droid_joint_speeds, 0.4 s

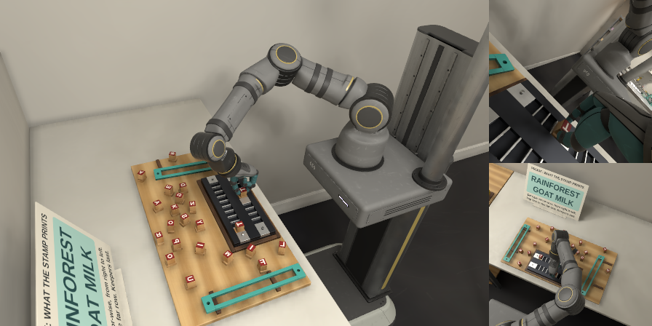R joints 45 69 69 90 -48 102 -144, 409 -20 53, 0 -4 -100, -100 -1 0, 7, tips 13 25 104, 13 50 105, 6 38 53. Torso joints 581. Base. Camera 732 646 754, -34 -70 -63, -92 40 5

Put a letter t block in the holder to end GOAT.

[0.00, 0.00, 0.00, -0.01, 0.01, 0.01, -0.01, 0.87, -0.001, -0.023, 0.005, -0.002, 0.024, 0.006, 0.000, -0.002, 0.000, 0.000, 0.000, 0.000, 0.000]
